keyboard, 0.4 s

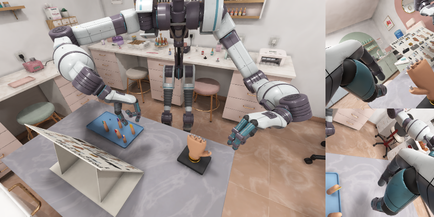R -174 476 520, 10 97 -22, 95 -2 32, 18, tips 21 31 154, 23 85 154, 8 54 93. L 240 451 350, -61 74 -28, 67 67 31, 11, tips 22 -42 153, 30 -73 155, 6 -73 155. Base. Camera 646, -3 62 78, 100 6 0

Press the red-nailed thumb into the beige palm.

R> a30 f6 w12 q17 x1
